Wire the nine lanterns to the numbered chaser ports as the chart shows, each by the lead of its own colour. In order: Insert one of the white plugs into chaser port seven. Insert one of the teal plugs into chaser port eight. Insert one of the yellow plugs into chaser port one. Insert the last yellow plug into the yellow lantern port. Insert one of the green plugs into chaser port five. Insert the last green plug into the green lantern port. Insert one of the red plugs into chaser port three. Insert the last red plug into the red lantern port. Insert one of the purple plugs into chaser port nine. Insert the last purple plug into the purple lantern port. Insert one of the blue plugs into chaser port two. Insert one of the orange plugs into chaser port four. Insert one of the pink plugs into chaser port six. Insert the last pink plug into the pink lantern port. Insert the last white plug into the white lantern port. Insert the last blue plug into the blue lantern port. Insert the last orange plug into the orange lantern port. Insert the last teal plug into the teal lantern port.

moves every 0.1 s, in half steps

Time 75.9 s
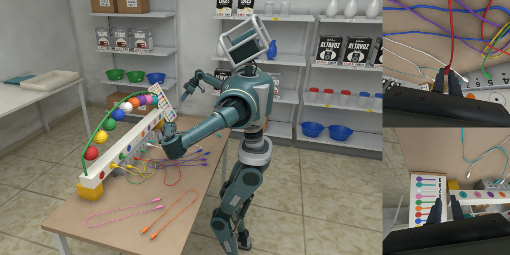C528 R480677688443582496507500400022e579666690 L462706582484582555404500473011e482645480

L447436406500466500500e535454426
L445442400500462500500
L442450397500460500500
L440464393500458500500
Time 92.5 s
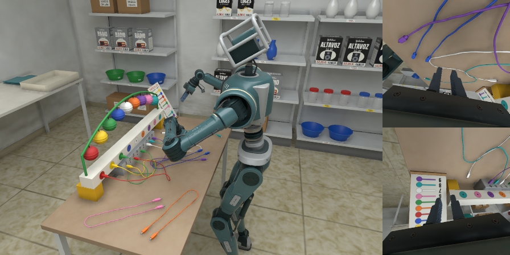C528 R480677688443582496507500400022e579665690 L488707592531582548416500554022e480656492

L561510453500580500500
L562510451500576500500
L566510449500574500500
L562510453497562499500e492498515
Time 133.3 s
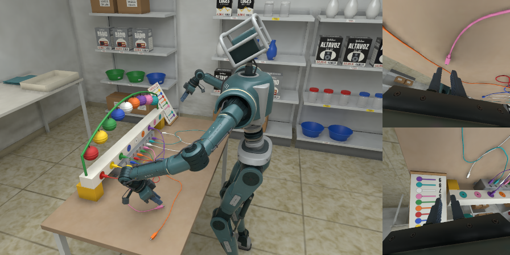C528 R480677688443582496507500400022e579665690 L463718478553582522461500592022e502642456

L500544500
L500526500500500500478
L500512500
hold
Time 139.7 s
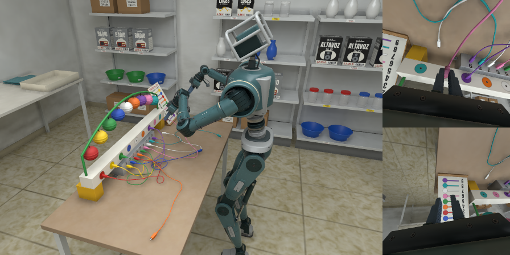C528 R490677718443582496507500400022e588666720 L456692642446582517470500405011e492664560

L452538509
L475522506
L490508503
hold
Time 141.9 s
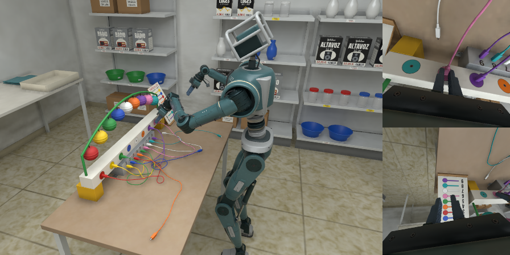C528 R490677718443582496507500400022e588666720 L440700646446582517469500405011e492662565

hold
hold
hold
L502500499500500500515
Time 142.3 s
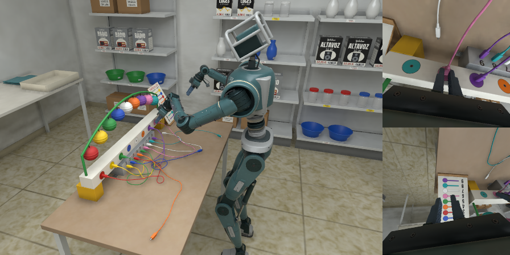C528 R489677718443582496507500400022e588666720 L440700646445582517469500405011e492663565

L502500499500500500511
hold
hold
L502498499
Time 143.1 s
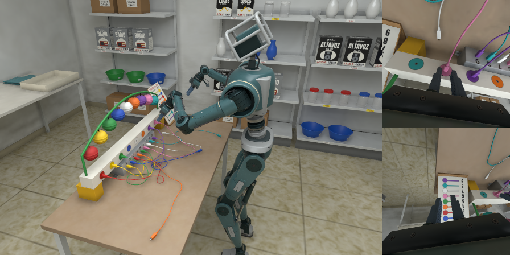C528 R490677717443582496507500400022e588666720 L446694645445582518469500405022e491662563

L548468512500496500500
L544504526500494500500
L530550534499492498500
L517580532500492500500
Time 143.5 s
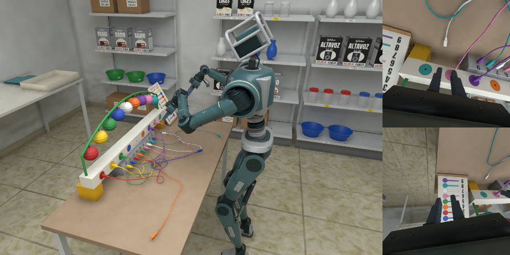C528 R490677718443582496507500400022e588666720 L454697650445582515474500403022e493663567

L509584527500494500500
L504568520500496500500
L502542512e510506511
L502524506e503500503
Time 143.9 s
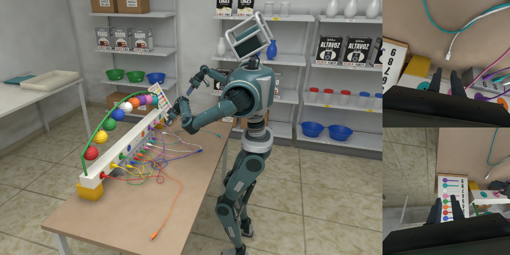C528 R490677718443582496507500400022e588666720 L455710653444582513476500403022e498667572

hold
hold
hold
L494514500500498500500
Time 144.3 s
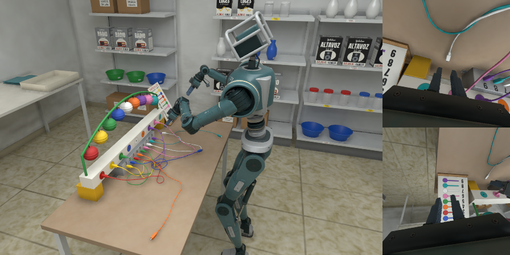C528 R490677718443582496507500400022e588666720 L455710654444582514476500403022e498667572

L490528501500496500500
L486542502500494500500
L486550502500494500500
L490548501500496500500
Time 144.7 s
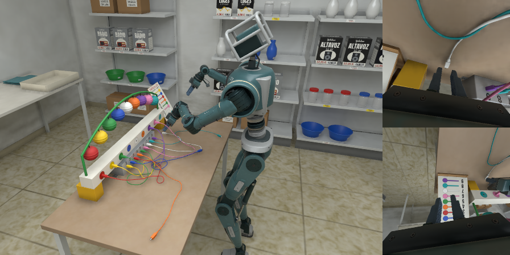C528 R490677718443582496507500400022e588666720 L452720654444582511480500402022e500668575

L496536501
L500524500
L500514500500500500478
hold
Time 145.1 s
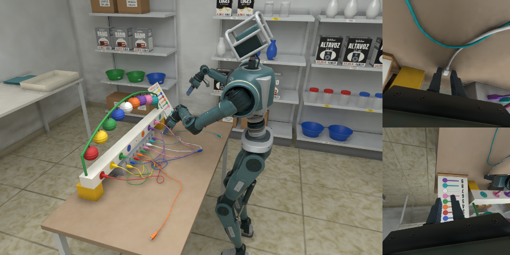C528 R490677718443582496507500400022e588666720 L452724654444582511481500402017e502670576

hold
L500500500
L499498498
L499488496
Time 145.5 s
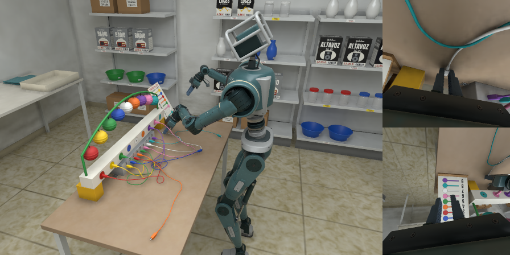C528 R490677718443582496507500400022e588666720 L452724654444582511481500402011e502670576

L498472494
L497448490
L495428485e473482475
L495412478500502500500e467476471
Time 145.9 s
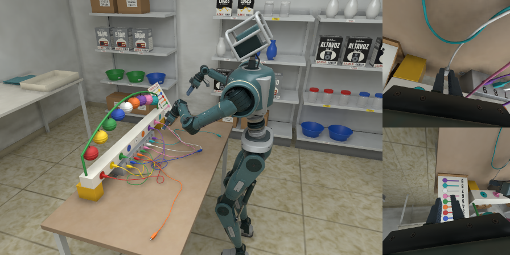C528 R490677718443582496507500400022e588666720 L451712651444582512480500402011e498668573

L493404473e466474467
L492406456500504500500
L492416435
L486438410500504500500
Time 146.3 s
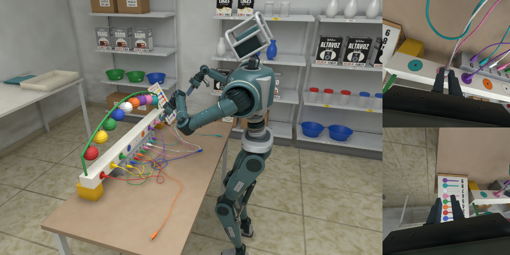C528 R490677718443582496507500400022e588666720 L450695643444582513478500402011e492664563

L485466394500504500500
L483488383497506499500
L482498380497506499500e502496382
L482502378500504500500e511492377
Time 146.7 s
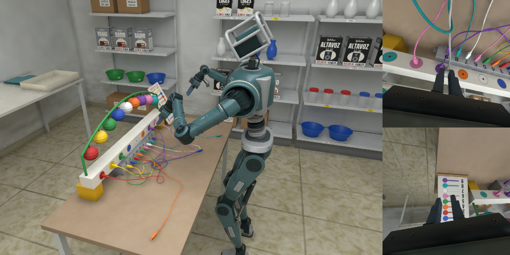C528 R490677718443582496507500400022e588666720 L446690616445582515473500404011e490664540

L482502380500504500500e520488380
L484502379e527484382
L481502382500504500500
L474508393
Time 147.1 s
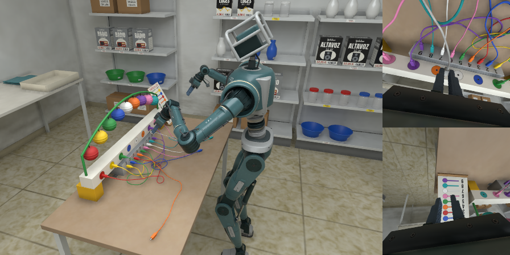C528 R490677718443582496507500400022e588666720 L442691591445582517471500404011e496660515

L465514410500502500500
L456524447
L448532481
L453532503
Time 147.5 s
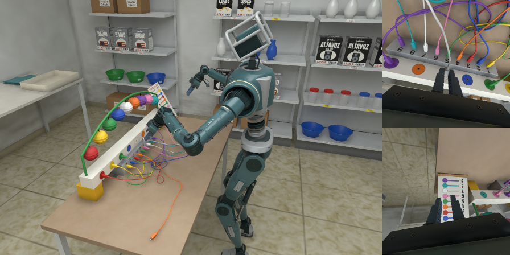C528 R490677718443582496507500400022e588666720 L432696582445582517470500405011e499658507

L463524508
L475514508
L487508504
L494504502
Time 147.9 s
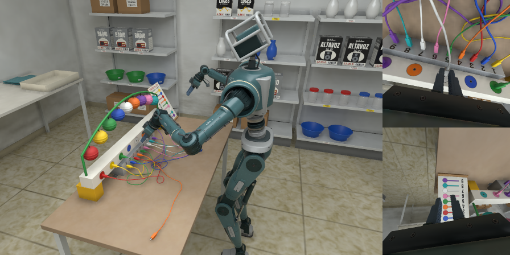C528 R490677718443582496507500400022e588666720 L428699583445582517470500405011e498660510

hold
hold
hold
L492504502500502500500
L483508506
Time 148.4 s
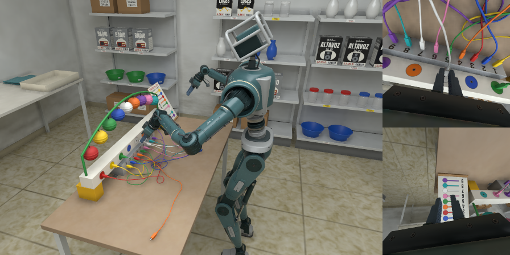C528 R490677718443582496507500400022e588666720 L427700583445582518469500405011e498660511

L482506508
L483502507
L483498506
L481498506
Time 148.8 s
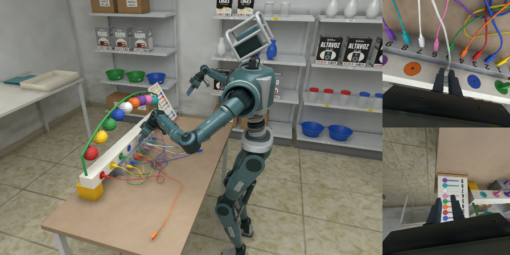C528 R490677717443582496507500400022e588666720 L424700584446582518469500405011e496660513

L475502508
L475502508
L479502507
hold
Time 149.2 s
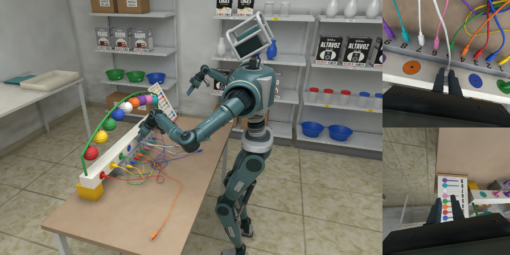C528 R490676717443582496507500400022e588666720 L422700585447583517469500405011e495660516

L489502504
L496502501
L498502501
hold
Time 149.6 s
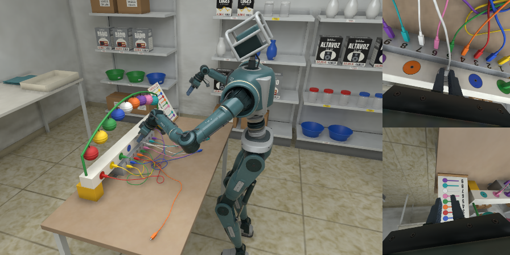C528 R490677718443582496507500400022e588666720 L422700585445582518469500405011e496660515

hold
L497502503500500500514
L497502503500500500511
hold
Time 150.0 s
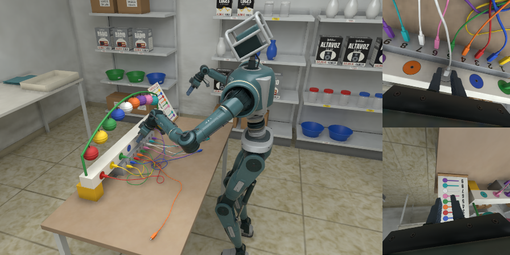C528 R489677718443582496507500400022e588666720 L422700585446582518469500405022e495660515

hold
L504496499
L509488495e500490487
L521474493500502500500
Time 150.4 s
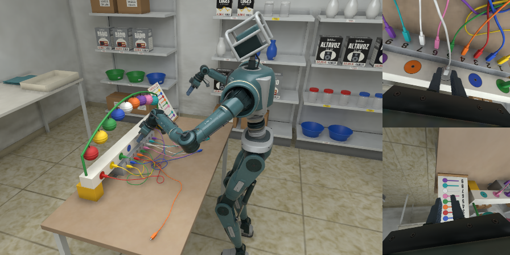C528 R490677718443582496507500400022e588666720 L423699585445582518469500405022e496659514

L539456492500506500500
L560448489500514500500
L576458494500530500500
L587476503500546500500
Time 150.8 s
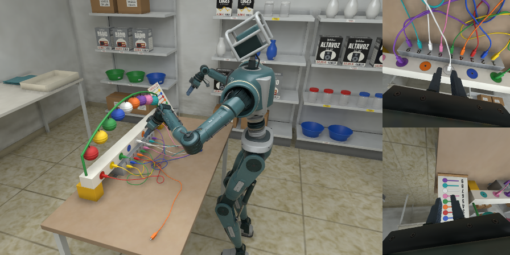C528 R490677718443582496507500400022e588666720 L437689583449582526455500411022e499655505

L590500513500560500500
L590516517500570500500
L588526520499576498500
L585528521499576498500
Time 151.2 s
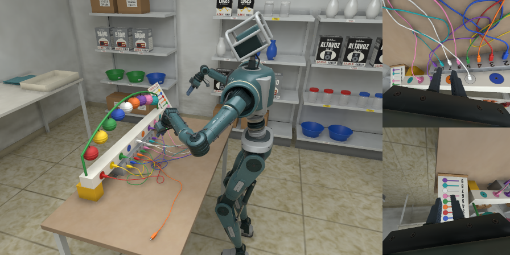C528 R490677718443582496507500400022e588666720 L456692587468582547417500444022e505651494

L582528520500576500500
L580526518500576500500
L581526518500578500500
L579526517500576500500
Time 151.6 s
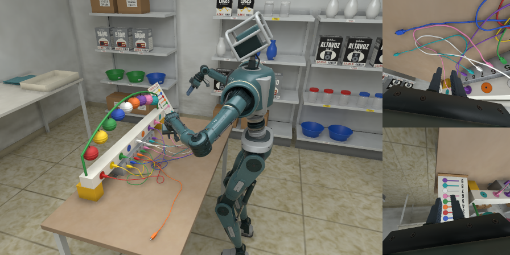C528 R490677718443582496507500400022e588666720 L473698591497582557400500496022e508650492

L581526516500576500500
L581526516500576500500e483514525
L583526515500576500500
L585528515500574500500
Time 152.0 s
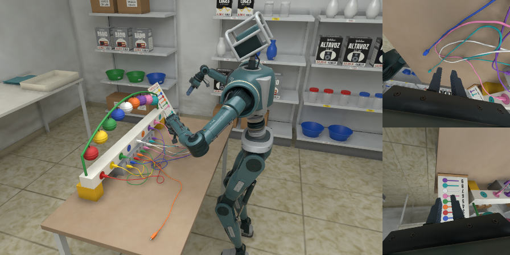C528 R490677718443582496507500400022e588666720 L490703594528582551412500548022e505653497

L589528515500570500500
L587528514498564501500
L578526513498550501500
L563522511500534500500
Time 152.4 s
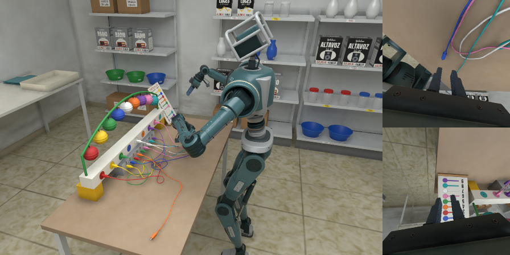C528 R490677718443582496507500400022e588666720 L505708597545582536437500578022e501659505

L542514507500518500500
L525508505
hold
hold
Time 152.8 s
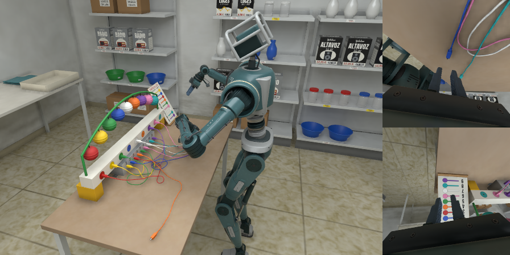C528 R490677718443582496507500400022e588666720 L512710598547582532443500582022e501661507

L500500500
hold
L500504500
L500520500
L501540502
L501556502
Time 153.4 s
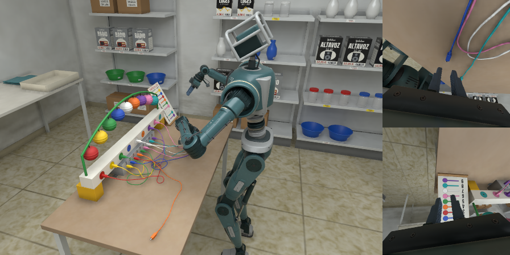C528 R490677718443582496507500400022e588666720 L512715598547582532443500582022e502663507

L499560503
L500544500
L500526500500500500478
L500510500
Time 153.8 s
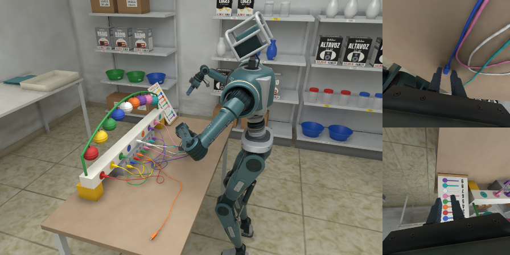C528 R490677718443582496507500400022e588666720 L512724598548582532443500582021e504666509

hold
hold
L500498500
L497486499
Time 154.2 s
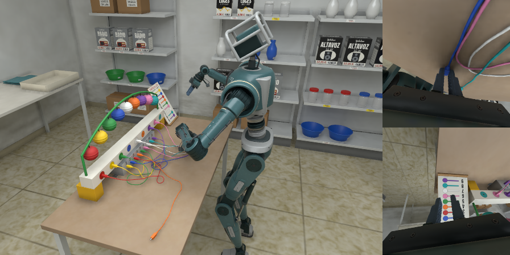C528 R490677718443582496507500400022e588666720 L512724598548582532443500582011e504666509

L491468497500498500500
L478448490500486500500
L465434484500472500500
L446434475500456500500
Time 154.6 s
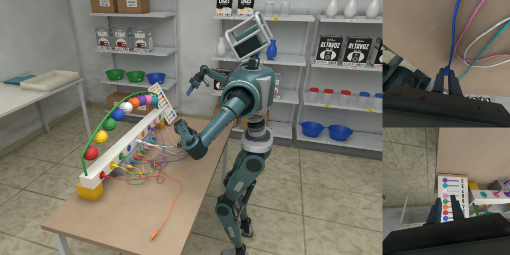C528 R490677718443582496507500400022e588666720 L508715596544582537435500576011e504662504

L431442470502442499500e518446439
L421454463502432499500
L416462460500428500500
L416468460500426500500
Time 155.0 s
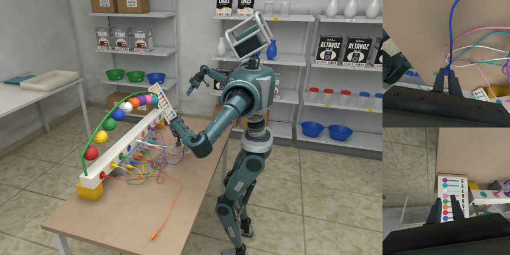C528 R490677718443582496507500400022e588666720 L492704589522582553408500538011e509651491

L418470461500426500500
L420470461500424500500
L419470459500422500500
L419470459500422500500
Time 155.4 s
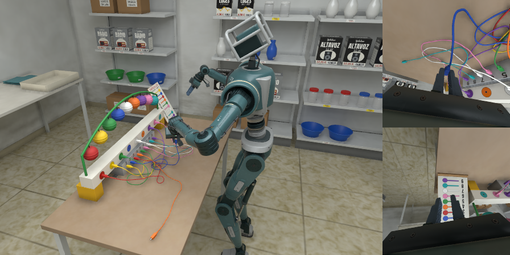C528 R490677718443582496507500400022e588666720 L474698580491582556401500484011e514643484

L419472459500424500500
L417472457503424501500
L413476452503422501500
L410482449500424500500
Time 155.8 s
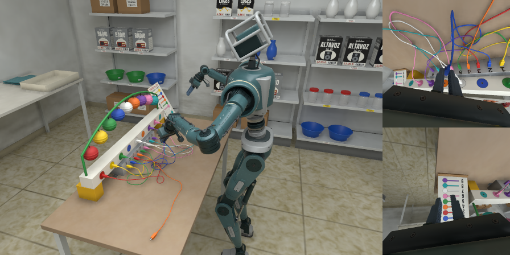C528 R490677718443582496507500400022e588666720 L457692571462582544425500434011e515640483

L409488452500428500500
L404498455500434500500
L406510463500446500500
L414522480500466500500
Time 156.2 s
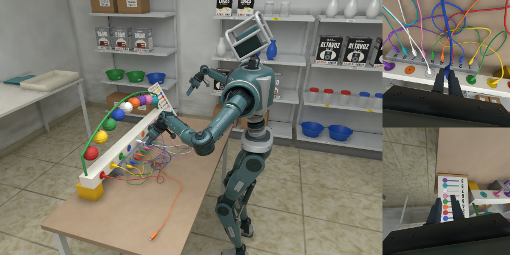C528 R490677718443582496507500400022e588666720 L437691562447582522462500408011e510647489

L423530497500482500500e465528543
L442532508
L458528512
L474522511
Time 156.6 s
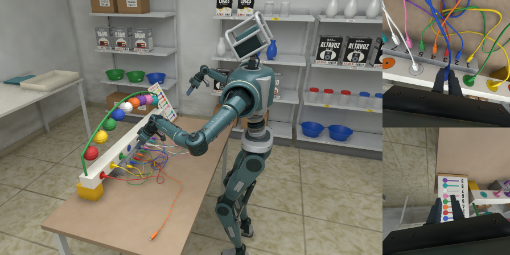C528 R490677718443582496507500400022e588666720 L424698562445582517470500405011e504652497

L483510507500500500500
L492504502
hold
hold
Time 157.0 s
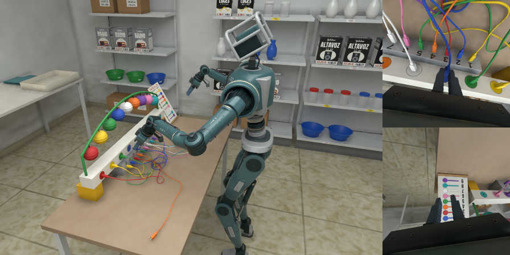C528 R490677718443582496507500400022e588666720 L421699563445582517470500405011e502653499

L493504504
L483508507500502500500
L480506509
L481502506
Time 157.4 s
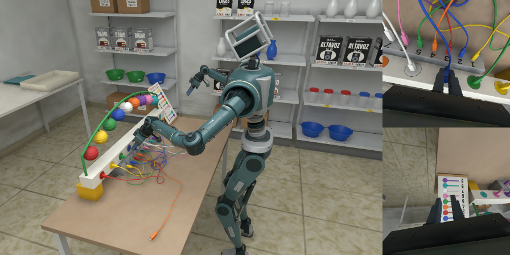C528 R490677718443582496507500400022e588666720 L418700564445582518469500405011e501654501

L483500506
L483500506
L482500508
L480500509
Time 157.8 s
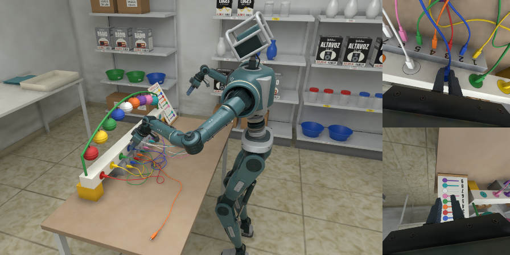C528 R490677717443582496507500400022e588666720 L415700565446582517469500405011e499654504

L480500509
L487500506
L497500503
L504500501
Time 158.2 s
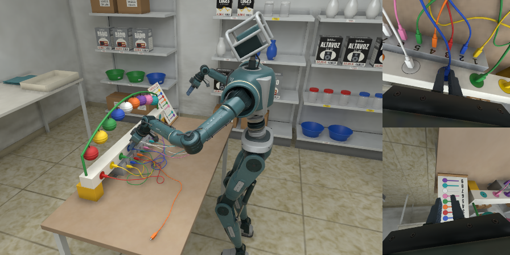C528 R490677717443582496507500400022e588666720 L415700565446582517469500405011e499654504

L506500500
hold
hold
L504500501499500498514
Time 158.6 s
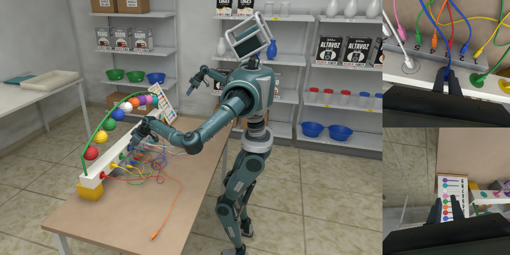C528 R489677718443582496507500400022e588666720 L415700565445582517469500405012e499654504

L504500501499500498511
hold
hold
L502498499
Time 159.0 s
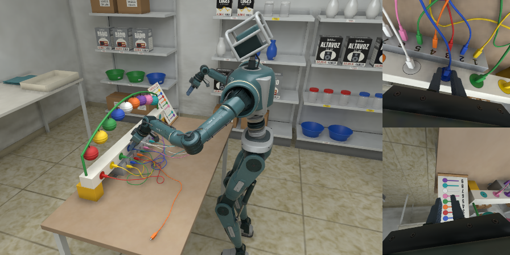C528 R490677718443582496507500400022e588666720 L415700565445582517469500405022e499654504

L511488496
L522472491
L538454479500498500500
L552444464503494501500
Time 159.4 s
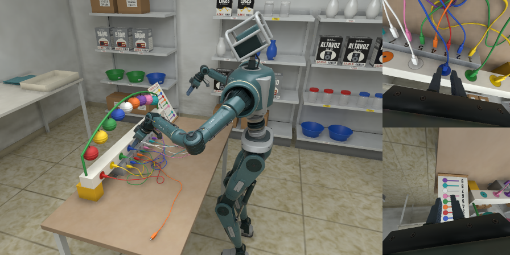C528 R490677718443582496507500400022e588666720 L421693562445582517470500404022e501652499

L556456438502486499500
L551474412500478500500
L543498394500472500500
L538516383500466500500
